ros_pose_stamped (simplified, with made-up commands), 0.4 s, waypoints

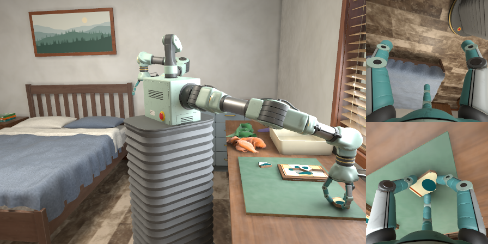R 296 -733 36, 0 1 -100, -99 11 0, 45, tips 0 -31 147, 26 15 146, -26 16 146. L 165 586 324, 0 0 -100, 0 -100 0, 142, tips 0 82 147, 71 -41 147, -71 -41 147. Base. Camera -708 -1206 584, 54 81 -23, 83 -56 -3
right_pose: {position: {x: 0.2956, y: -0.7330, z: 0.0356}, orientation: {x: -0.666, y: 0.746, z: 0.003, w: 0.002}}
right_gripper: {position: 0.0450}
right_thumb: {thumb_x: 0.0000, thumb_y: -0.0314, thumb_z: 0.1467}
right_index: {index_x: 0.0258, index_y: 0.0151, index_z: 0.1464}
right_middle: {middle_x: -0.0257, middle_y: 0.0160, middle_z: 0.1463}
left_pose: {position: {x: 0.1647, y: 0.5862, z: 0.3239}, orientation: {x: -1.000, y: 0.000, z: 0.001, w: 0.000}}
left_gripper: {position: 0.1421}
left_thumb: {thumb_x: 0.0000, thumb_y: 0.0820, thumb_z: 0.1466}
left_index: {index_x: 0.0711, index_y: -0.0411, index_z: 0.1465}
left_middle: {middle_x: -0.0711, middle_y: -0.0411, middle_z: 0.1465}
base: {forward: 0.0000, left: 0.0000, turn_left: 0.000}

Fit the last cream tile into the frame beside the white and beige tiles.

right_pose: {position: {x: 0.3416, y: -0.6822, z: 0.0590}, orientation: {x: -0.488, y: 0.873, z: 0.001, w: 0.003}}
right_gripper: {position: 0.0304}
right_thumb: {thumb_x: 0.0000, thumb_y: -0.0241, thumb_z: 0.1447}
right_index: {index_x: 0.0201, index_y: 0.0117, index_z: 0.1442}
right_middle: {middle_x: -0.0190, middle_y: 0.0100, middle_z: 0.1435}
left_pose: {position: {x: 0.1645, y: 0.5862, z: 0.3239}, orientation: {x: -1.000, y: 0.000, z: 0.000, w: -0.001}}
base: {forward: 0.0000, left: 0.0001, turn_left: 0.000}
